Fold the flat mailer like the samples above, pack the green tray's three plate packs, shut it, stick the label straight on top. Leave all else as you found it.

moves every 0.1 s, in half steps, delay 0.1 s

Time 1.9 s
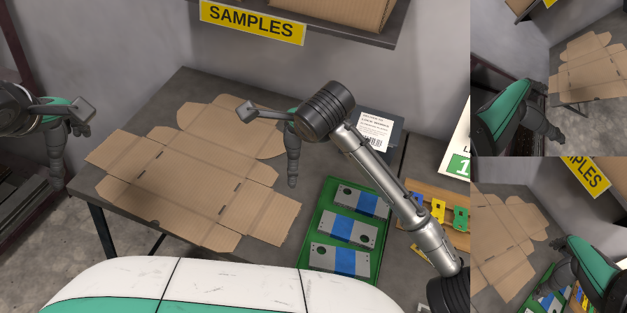C545 R529633383500600500505500600096t515488623i521606624m504606625r487607622l472604602e585630315 L438618367500600501496501400096t515512623i521394624m504394625r488393622l472396602e384617294

hold
R500492498 L500492498
R500474498e483494495 L500476498e509494504
R500454498502500500500e471482489 L501456496502500500500e515482505
R499442496e469468486 L501442496e517470503
R501446496e473466487 L501444496e519468504
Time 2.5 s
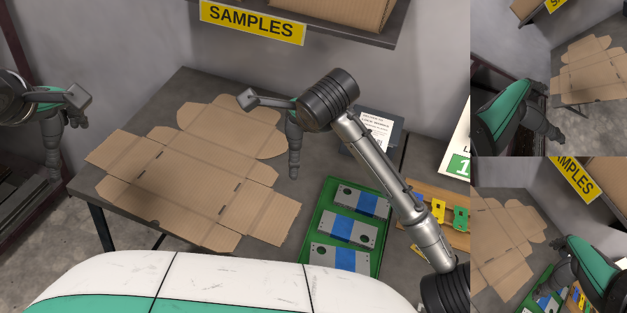C545 R529628383500600500505500600096t515488623i521606624m504606625r487607622l472604602e582628314 L438614367501600501496501400096t515512623i521394624m504394625r488393622l472396602e385616295

R502452500e475466489 L500452500e517468505
R501462504e475470489 L501460504e517472503
R501474504498500500500e476476484 L501474504498500500500e514476497
Re479488486 Le511488496
R500500500
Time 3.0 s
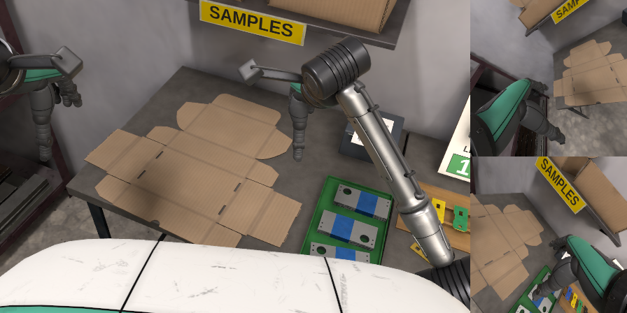C545 R529617383500600500504500600096t515488623i521606624m504606625r487607622l472604602e576620311 L438602367501600501496501400096t515512623i521394624m504394625r488393622l472396602e390608296

L500504500
hold
hold
R500496498
B500502499
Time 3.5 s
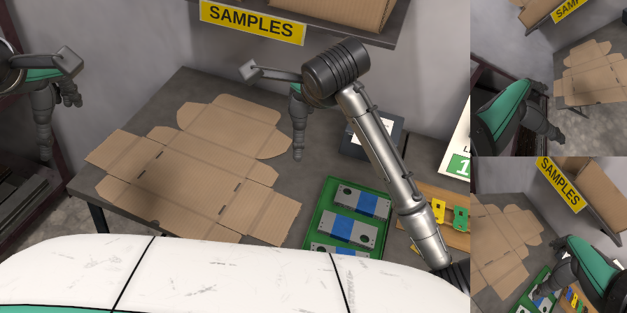C545 R529617384500600500504500600096t515488623i521606624m504606625r487607622l472604602e574620310 L438602367501600501496501400096t515512623i521394624m504394625r488393622l472396602e390608295

B500508493
B501519484
B503531474
B505542465
B506550458
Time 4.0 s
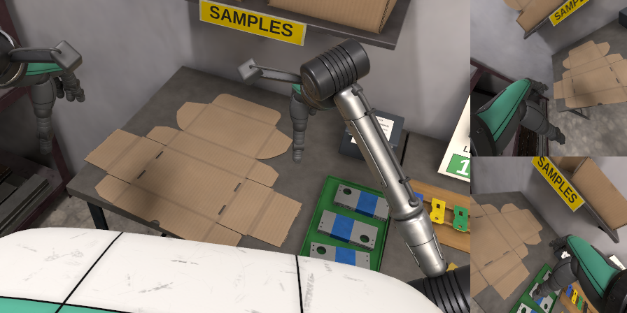C545 R529617382500600500508500600096t515488623i521606624m504606625r487607622l472604602e571620307 L437601370500600501492501400096t515512623i521394624m504394625r488393622l472396602e386608301

B506556453
B506559449
B507561448
B507560448
B507557452
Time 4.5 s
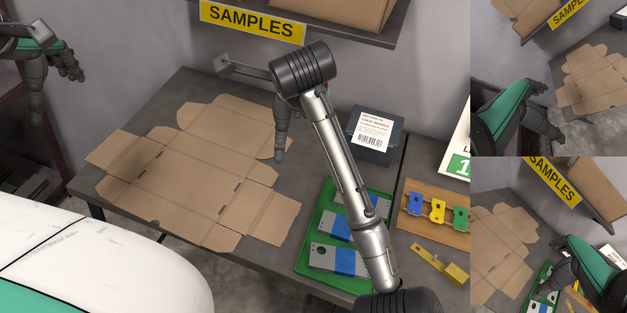C545 R523616382500600500526500596096t515488623i521606624m504606625r487607622l472604602e554620301 L431602386501600501474501404096t515512623i521394624m504394625r488393622l472396602e370608324

B506551456
B505543463
B503534471
B502523481
B501511490
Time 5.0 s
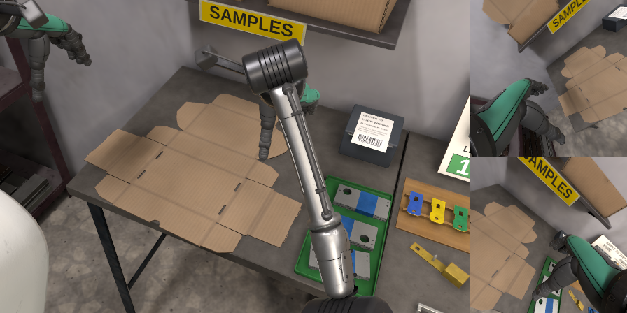C545 R520617382500600500539500592096t515488623i521606624m504606625r487607622l472604602e538620297 L428602399501600501461501408096t515512623i521394624m504394625r488393622l472396602e360608347

hold
hold
hold
hold
hold
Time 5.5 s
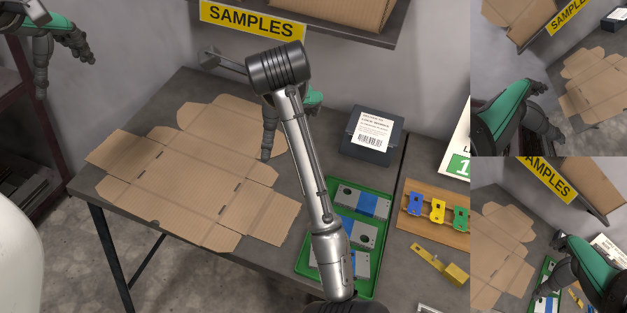C545 R521617381500600500540500592096t515488623i521606624m504606625r487607622l472604602e536620297 L430602399501600501460501408096t515512623i521394624m504394625r488393622l472396602e360608349

hold
hold
hold
R505528503498498500500 L511538522498502502500
R508556509494496499500 L518578547497504505500
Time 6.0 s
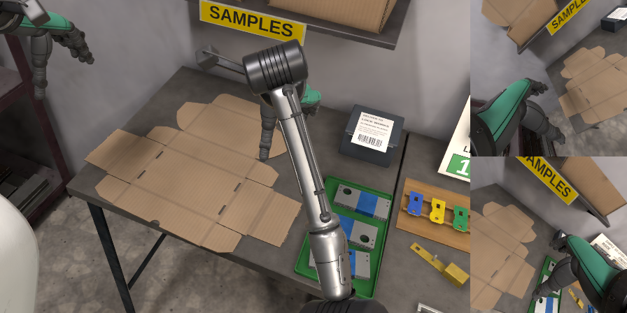C545 R520617382500600500540500592096t515488623i521606624m504606625r487607622l472604602e536620297 L429602399501600501460501408096t515512623i521394624m504394625r488393622l472396602e359608349

R511576512492496500500 L523606561493504507500
R511574514492496500500 L525604562495504507500
R511574512494496499500 L526602560495506507500
R510572510494496499500 L524600558495506507500
R510572510494494499500 L524600558497504505500
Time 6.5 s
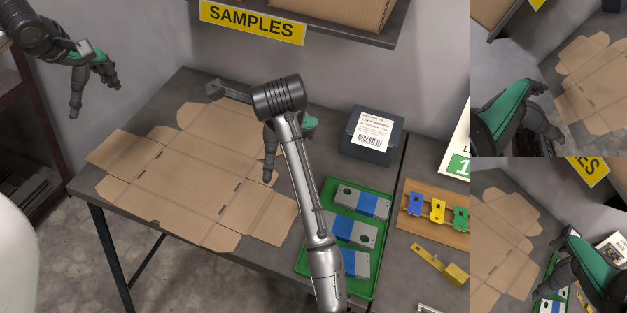C545 R523633384500600494537506593096t515488623i521606624m504606625r487607622l472604602e536625294 L434624413496600496457494410096t515512623i521394624m504394625r488393622l472396602e365615350

R511572512492494502500 L524602560497504505500
R511572512492496502500 L524602560497506507500
R508568511494496499500 L521596555497506507500
R505544505 L513562536
R502516502 L505524515
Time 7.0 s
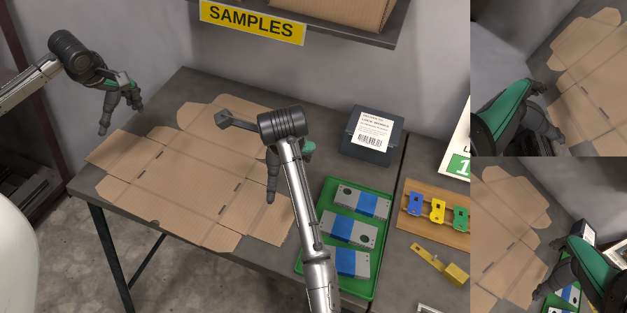C545 R525653387501599487532512594096t515488623i521606624m504606625r487607622l472604602e534630292 L440651429490599491453487413096t515512623i521394624m504394625r488393622l472396602e376620352

hold
hold
hold
R500544498 L500542498
R499586494 L497582496
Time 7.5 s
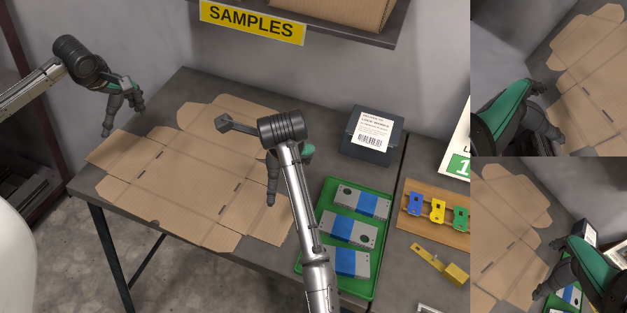C545 R526654387501599487532512594096t515488623i521606624m504606625r487607622l472604602e534630292 L441653430490599492453488413096t515512623i521394624m504394625r488393622l472396602e378621352

R498592490 L496590493
R496560493 L497558495500500500500
R497530495 L499528496
hold
hold
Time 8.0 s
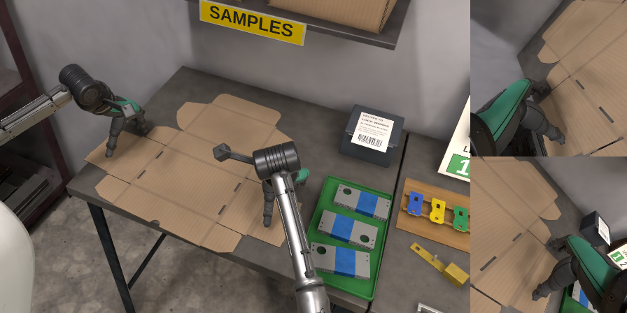C545 R525669386502599489533510594096t515488623i521606624m503608624r487607622l472604602e533636287 L440667429490599493453490412096t515512623i521394624m504393625r488393622l472396602e377626349

R500512502
hold
R497510495m501498502 L496510493
R491506484 L490506482m501501501e481496498
R486504472e511506485 L483504469
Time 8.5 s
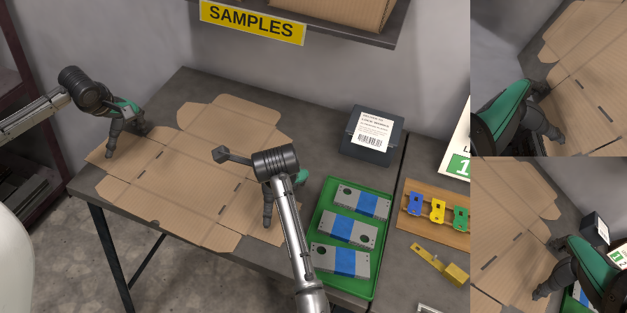C545 R525669385502599490533509594096t515488623i521606624m503609624r487607622l472604602e533637286 L440667428491599494453490412096t515512623i521394624m503391624r488393622l472396602e376627349

R482502463m502494502 L477502456m501505502
R481502457m501492502 L473502446m501506502
R479504455m501492502 L472502440m501506502
R478504453m500493501 L472504440496498501500m501506502
R477504448m500494501 L472504440
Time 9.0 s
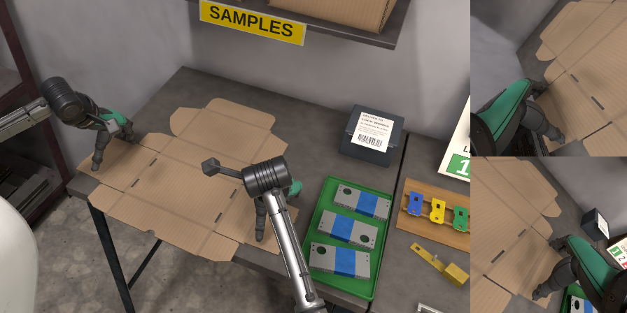C545 R520668376502599489532510594096t515488623i521606624m505607626r487607622l472604602e536640280 L434667416490599494453490412096t515512623i521393624m505393626r488393622l472396602e365627344

R474504444494498501500 L472504440m500505501
R474504440 L471504438
R478504451i500499500 L476504452i500501501
Rm500495500 L486504472m499504500
R496506493
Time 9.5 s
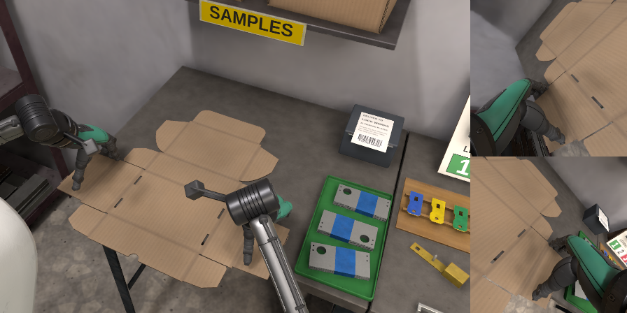C545 R515668364502599488532511594096t515488623i521606624m504605626r487607622l472604602e538644272 L429667403490599494453490412096t515512623i521394624m505394626r488393622l472396602e353624337

Rm500497500
R500504498
Lm500501501
Rm500499501 Le511522494
L500504498e523546485
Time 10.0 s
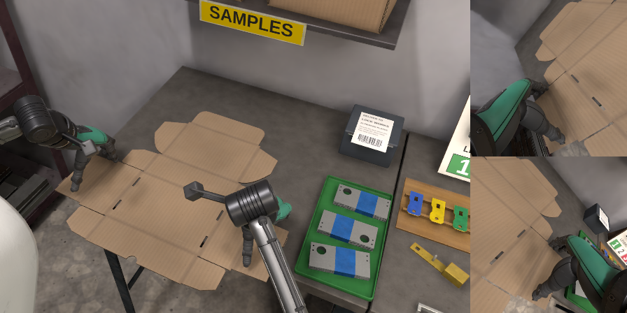C545 R515668364502599488532511594096t515488623i521606624m504605625r487607622l472604602e538644271 L428666403490599493453489412096t515512623i521395625m504396626r488393622l472396602e352624337

Rm500499501 Lm499500500e534562479
Li500499500e542566475
Ri500499500m499500500 Li500498499m500499499e548566474
Ri500497501 L500504500e556564472
Ri500496501 L502504500e562562471
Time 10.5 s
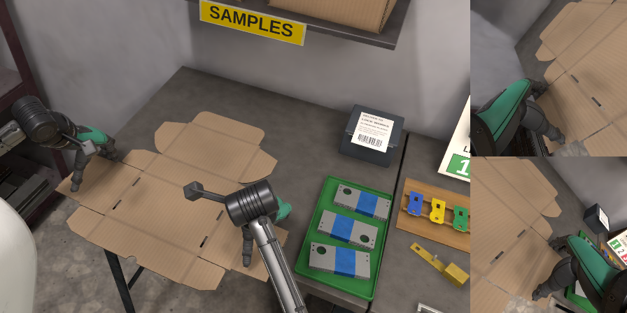C545 R515668363502599488532511594096t515488623i521606624m504605625r487607622l472604602e538644271 L428667403490599493453489412096t515512623i521394624m504395625r488393622l472396602e360638331

Ri500495502m500500501 Li501500500e568556472
Ri500494502m500501501 Lm501499500e560544476
Ri500494502
Ri500494501 Lm501498501
Rm500502500 Li500501501
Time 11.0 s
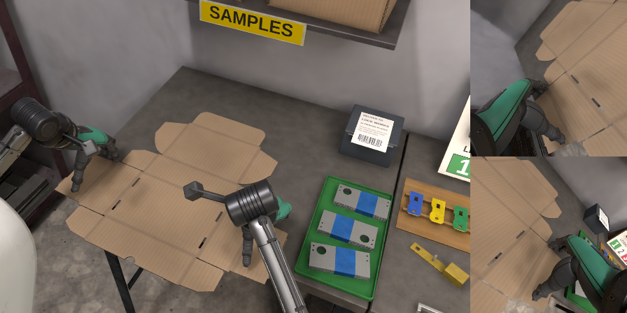C545 R515668364502599488532511594096t515488623i521601626m504605626r487607622l472604602e538644271 L428667403490599493454489412096t515512623i521393624m504394625r488393622l472396602e373650325

Ri500496501
Ri500497501
R503500504498500502500i500497501m500502500 L505500495498502498500
R511474516504502509500 L520478478498506492500m501498500
R520452531511504516500m500502499 L538460456501512485500
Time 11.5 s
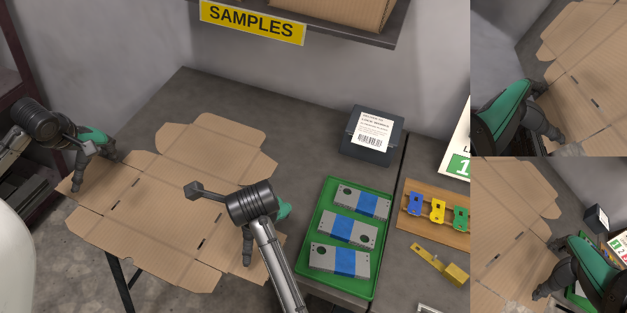C545 R515668364501599488532511594096t515488623i521597626m504606626r487607622l472604602e538644271 L428666403491599493454489412096t515512623i521395624m504393626r488393622l472396602e373650325

R527450543519506525500i500505499 L555464430505518476500m500500499
R530470547524508528500i500509498m500500499 L564484412507522472500
R532482547526508529500i500509498m500499500 L568498405506522468500m499501500
R532484549526508529500 L567504407508522468500
R532484549526508529500i500502499 L557524421509518472500e495526415
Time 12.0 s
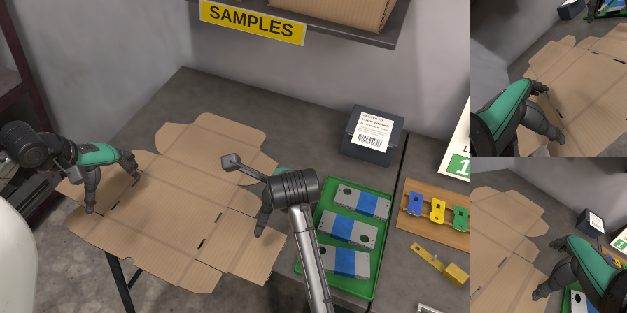C545 R520660374481598504535503594096t515488623i521604625m504607625r487607622l472604602e538643272 L443661386509600498440504420096t515512623i521396625m504393625r488393622l472396602e372655315

R530486549526508529500 L541538439512514477500e491520414
R531488551526508529500 L519536463523508483500
R531490553526510527500 L504524479534504485500
R535496560528512527500 L498516488538502484500
R537506570528512525500 L496514491534500485500
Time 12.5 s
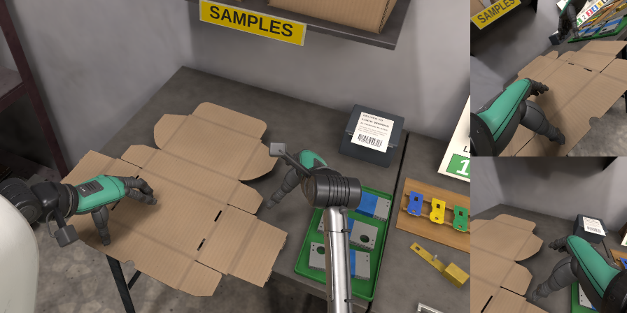C545 R527656388458587527542492591096t515488623i521602625m504606625r487607622l472604602e536645273 L452667373528595512434528430096t515512623i521396625m504394626r488393622l472396602e368659294

R541520583527514521500 L497510495523500491500
R543530591526518517500
R542538598526518515500e478468562
R533536591524518518500e485454566
R503526567521514522500e479468549
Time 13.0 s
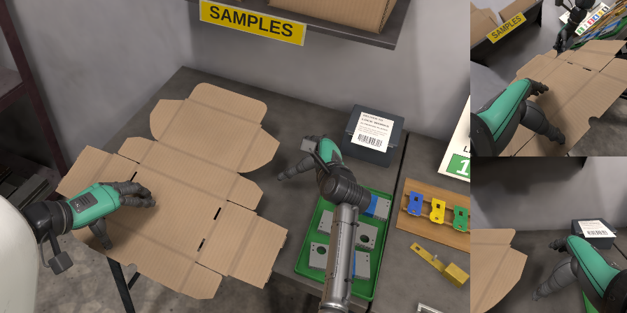C545 R538661413447567552556481581096t515488623i521602626m504606625r487607622l472604602e530641284 L452669372534590527436543437096t515512623i521396625m504394626r488393622l472396602e364657284

R467518539517510525500e469492529
R446516527518506527500
R448512523516506527500
R468510515510504518500
R487504507 Lt500499500
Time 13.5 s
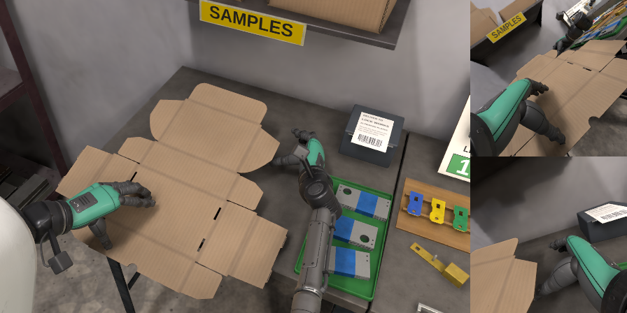C545 R531664422439547564565483574096t515488623i521602626m504606625r487607622l472604602e522637293 L452669372534590527436543436096t515513623i521396625m504394626r488393622l472396602e364657284

hold
hold
hold
R500496500 L503502504489500508500
R500494500 L506504507479500517500
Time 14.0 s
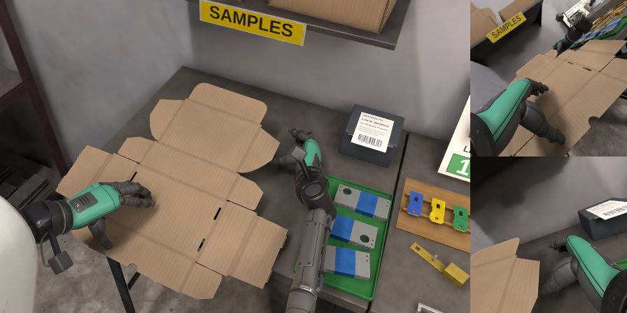C545 R529664423438544565566484573096t515488623i521602626m504606625r487607622l472604602e521638293 L452669372534590527436543436096t515512623i521396625m504394626r488393622l472396602e364657284

R500494500 L508500509473500518500
L506498507471502516500
L504494507468502515500t499499500
L504496507468500515500
L504498507468500515500t499500500
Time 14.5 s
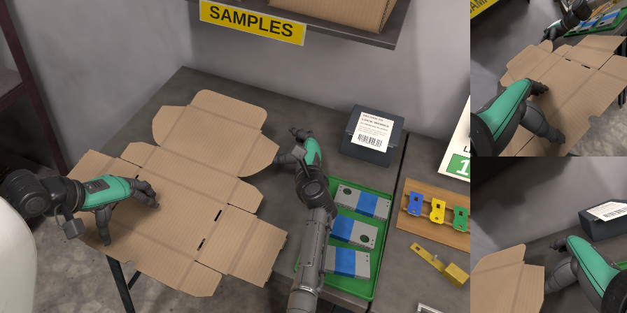C545 R529663423438544565566484573096t515488623i521602626m504606625r487607622l472604602e521638293 L453669373520598504431517429096t515512623i521396625m504394625r488393622l472396602e370659299

L504500507469502517500t500501500
L504504509469504517500
R498492500500498500500t502500500 L502510510471506516500m501500500
R489462494495488497500 L501514506478504513500
R474432485491478496500 Lm500499501
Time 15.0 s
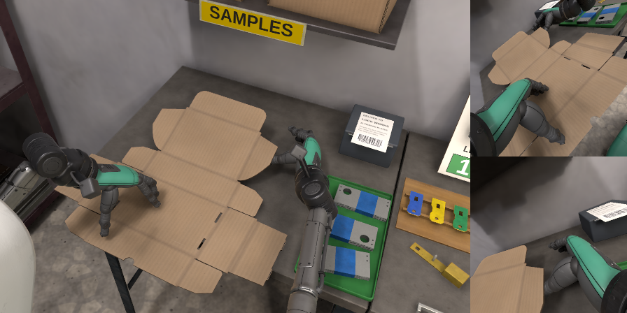C545 R529663423438544565566484573096t514488623i521602626m504606625r487607622l472604602e521638293 L453667374510598483430495429096t515512623i521396625m505395624r488393622l472396602e377657314

R464416475490472492500t502499500e545494481
R456420466490470490500t503499500e551490479 Lm498498502
R450428457489472486500t504498500e548492476
R445440448489474484500
R440454437490478482500t506497499 L500520498491502506500
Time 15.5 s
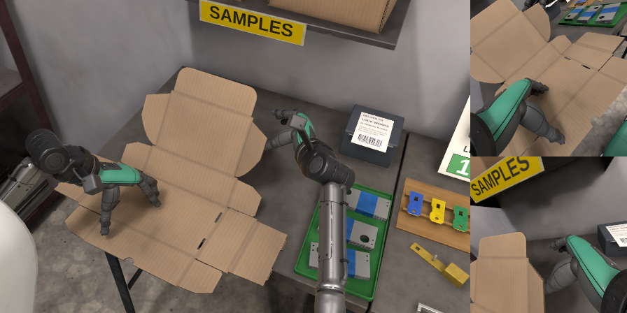C545 R518644413430555545545485588096t512490623i521602626m504606625r487607622l472604602e531637288 L453666375509598481429493429096t515512623i521396625m505395624r488393622l472396602e378657315

R439468431490482480500t507496499 Lm498497502
R442482426491486477500 Lm498496502
R448492427493486477500t505496499
R453504428493488477500
R459512437496492478500 Lm498496501
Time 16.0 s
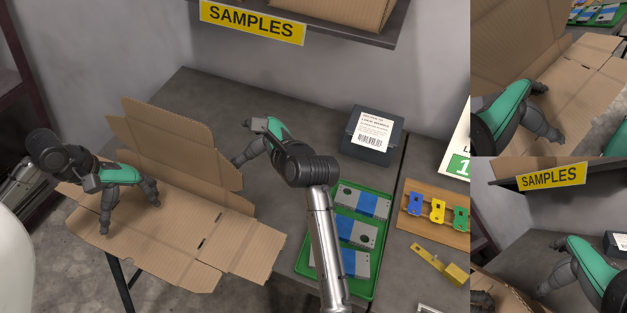C545 R504639394437571531529484594096t517488623i521602626m504606625r487607622l472604602e538639278 L453666375509598481429492430096t515512623i521396625m504395625r488393622l472396602e378656316

R474512460497494484500 Lm498495501
Rt501497499
Rt500497499
Rt499498499
Rt498498499
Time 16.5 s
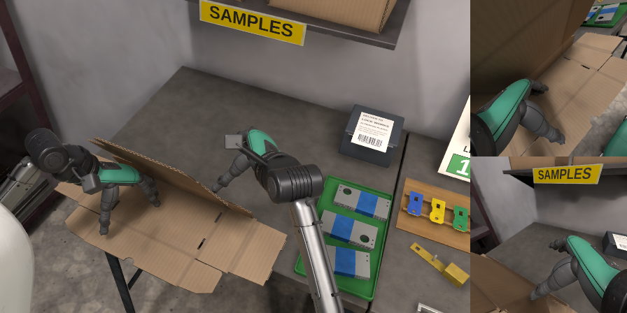C545 R500640386443577528525483595096t518487623i521602626m504606625r487607622l472604602e540641273 L453666375509598481429492430096t515512623i521396625m504395626r488393622l472396602e378656316

Lm498494500
hold
R504502507t498499500
hold
Rt498499500 Lm498494500
R501504504
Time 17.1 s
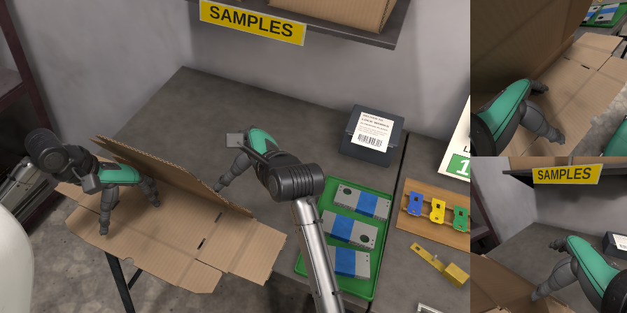C545 R500640387443577528524483596096t516487623i521602625m504606625r487607622l472604602e540641274 L453666374509598481429492430096t515512623i521396625m504394626r488393622l472396602e378657316

Rt498499500
Lm499493500
R506502511t499500500
R526496540496498501500 L500524500
R547492570494496501500
R562498585492492502500
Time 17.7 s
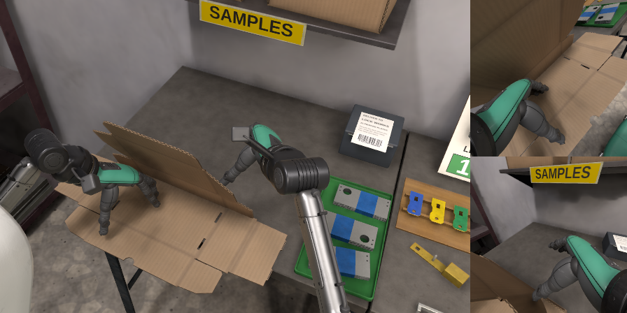C545 R503640391442577526524485596096t515488623i521602625m504606625r487607622l472604602e540639276 L453666374509598481429492430096t515512623i521396625m504394625r488393622l472396602e378657316

R568516582490490502500
R572534571487488498500 Lm498493499
R570548553487486497500
R567556517486484491500
R561560477485484487500t501500500
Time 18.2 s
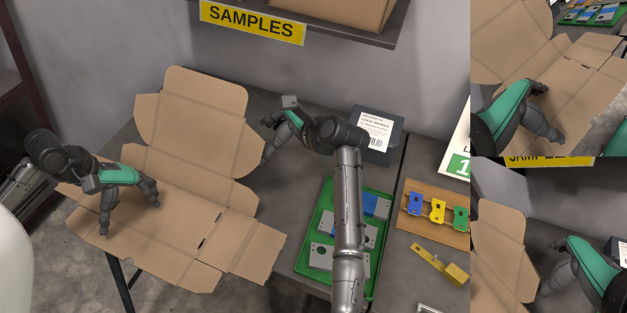C545 R520646407441580512513495599096t514487623i521602625m504606625r487607622l472604602e536625294 L453666374509598481429492430096t515512623i521396625m504394625r488393622l472396602e378657316

R551554441486486482500 Lm497493500
R538550417488486480500
R524550407489484476500
R505556413491486475500 Lm497493501
R467558437496490480500 Lm498493501
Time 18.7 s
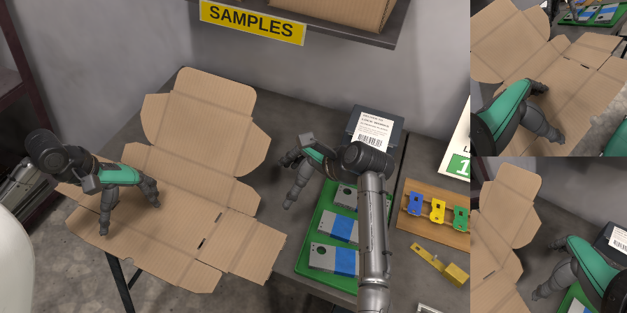C545 R530660388455589496499504600096t516487623i521602625m504606625r487607622l472604602e542628286 L453666374509598480429492430096t515512623i521396625m504394624r488393622l472396602e378657316

R438552457502496487500
R438528464507500493500e508528449
R455504458509502494500
R468484453516504497500
R472480453520500498500
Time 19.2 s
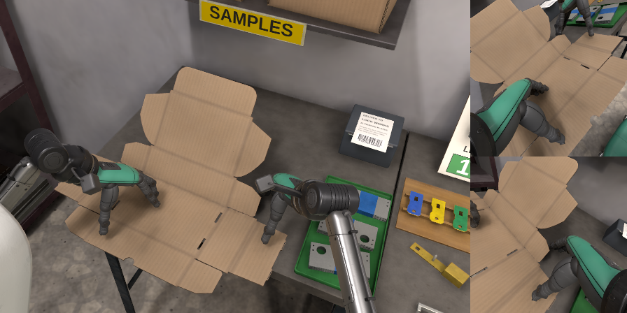C545 R519667377464593499498500600096t516487623i521602625m504606625r487607622l472604602e546636271 L453666374509598481429492430096t515512623i521396625m504394625r488393622l472396602e378656315

R475480458518486500500 Lm498492500
R477482468513470502500i501504499 Lm498492500
R475484487511462502500i501505498
R471484506509462502500
R467488527504464501500
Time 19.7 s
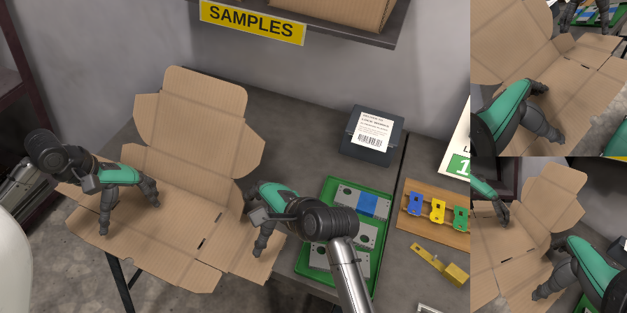C545 R511661367464593507480485597096t515487623i521604625m504606625r487607622l472604602e549638260 L453666374509598481429492430096t515512623i521396625m504394625r488393622l472396602e378656315

R468492543500470502500i501505498
R469498549500480502500
R474504544i502508497
R485506527500498500500
Ri501505498
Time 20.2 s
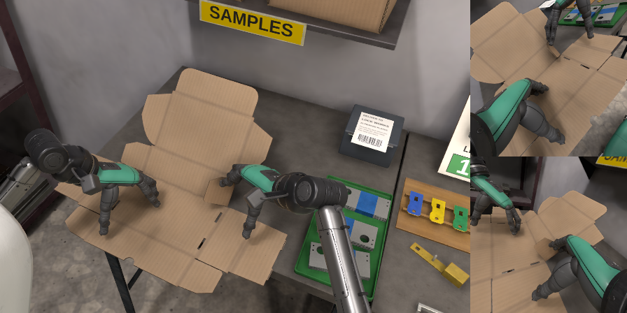C545 R504660376462592501463483591096t515487623i521605624m504605625r487607622l472603603e545637272 L453666374509598481429492430096t515512623i521396625m504394626r488393622l472396602e378656315

Ri500502499
Rm500502500 Lm498492499
Ri500501500
Ri500501500
hold
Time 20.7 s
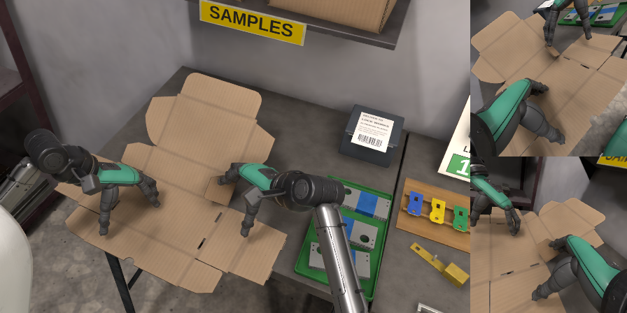C545 R504660376462593501463483591096t515487623i521605624m504606625r487607622l472604602e544637273 L453666374509598481429492430096t515512623i521396625m504393625r488393622l472396602e378656315

R501504506
hold
hold
hold
R496468480500510500500t500509502i500496501m500497500r500496500l500497502 L501516504
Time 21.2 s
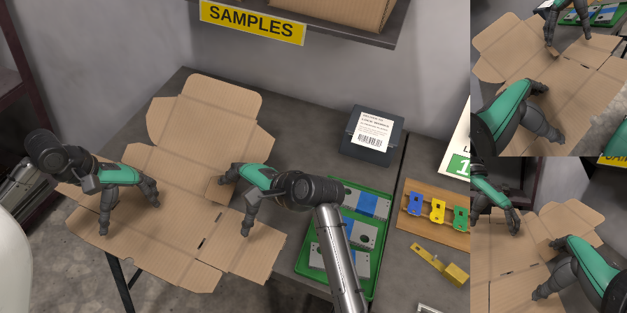C545 R504660376462593501463483591096t515487623i521605625m504606625r487607622l472604602e544637273 L453666374509598481429492430096t515512623i521396625m504393625r488393622l472396602e378656315

R489440457502522500500t500515502i500490501m500491500r500491500l500493504 L503506505
R478448449507530496500t500516501i500489500m500488500r500488500l500491504 L509488513495508505500m498492500
R465482458511534496500t499512500m500488500r500488500l501491504 L514472518498518502500
R456504464513536495500t499509500i500492499m500488500r500488500l501492503 L516472519502526502500m500501500
R452512465515536495500i500495500m500490500r500495500l500492502 L515488515506530501500m501506500
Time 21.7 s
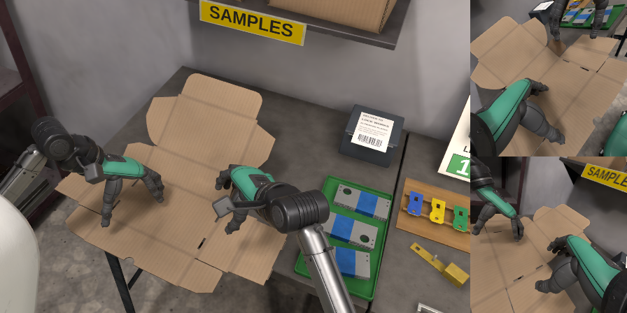C545 R499652367466593515483478596072t515505625i521592625m504593625r488593622l472594607e548638263 L454662377505598479424490436096t515512623i521396625m502386625r488393622l472396602e380655320

R452516465515534495500t500503500i500494500m500495500r500495500 L515500513508532498500m502507500
R450516467515534495500t500504500i500498500m500501500r500496500 L515502513510534498500
R453516469515536495500t501514499i500493500m500498500 L515502513508534498500
R453516469515536495500t500501500i500498500m500498500r500498500 L515504511508534498500
R453518469515536493500t501510499i500492500m500494500e429550470 L515504513508532498500
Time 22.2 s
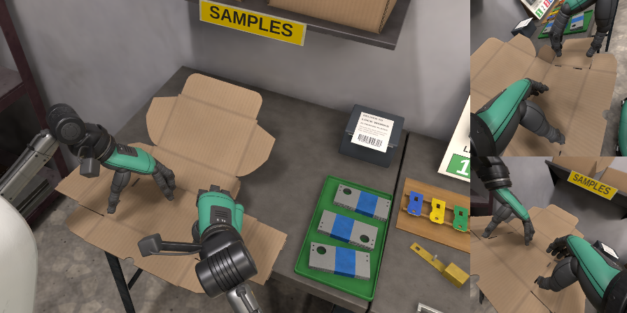C545 R487655360478590537512465593054t515516625i521583625m504586625r488585622l472587609e539649252 L458662381500599485409494460096t515512623i521396625m504393625r488393622l472396602e383651327

R453518469517536493500t500492500i500502500m500499500e423546471 L515504511510532498500
R453518469517536493500e418542470 L515502511510532498500
R451516469515536493500e414534470 L515502511510534498500
R451516471515536493500m500501500e416528476 L515502511508534498500
R454518473517536493500e420520479 L515504511508532498500
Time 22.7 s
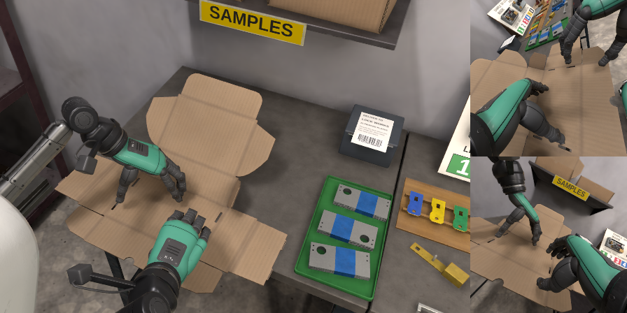C545 R476659352496585553537452579059t515510624i521584625m504584625r488585622l472587609e520660244 L462663384498600493401497488096t515512623i521396625m504393625r488393622l472396602e385648332

R458524476518536490500 L515506513508532498500
R464528483520534488500 L515506511508532498500
R474538493519530484500 L510516508506524499500
R485544507519526484500 L505526505504514499500
R502546530514516487500 L502532502
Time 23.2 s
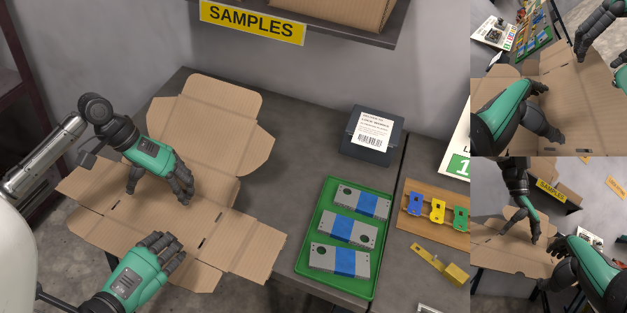C545 R468665348518575563552438559060t515510624i521584625m504584625r488585622l472587609e502664241 L465665387498600499401498512096t515512623i521396625m504393625r488393622l472396602e389645337

R515538546 L500532500
R518506537 L500524500
R510470518
R506448509 Lm499500502
R507446513 Li500498499
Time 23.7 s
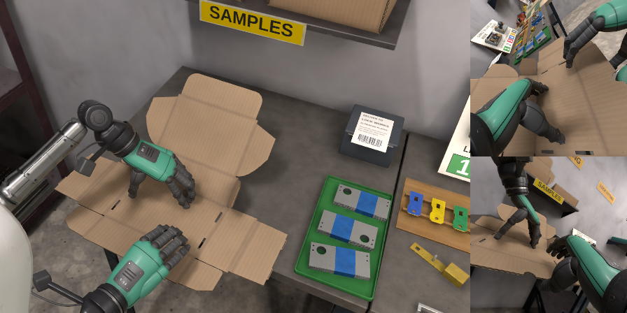C545 R470667355527570566552432551062t515507624i521584625m504584625r488585622l472587609e499664246 L465668387501600501401501514096t515512623i521396625m505394624r488393622l472396602e389646336

R510450520504498501500t500503500e506500521 Li500497499
R514452528508496500500 Lm499500502
R518462537510494500500t501506500
R523470542512494500500t502507501 Lm499499502
R526482546512494500500t503510501 Lt501499500i500501500m499499502
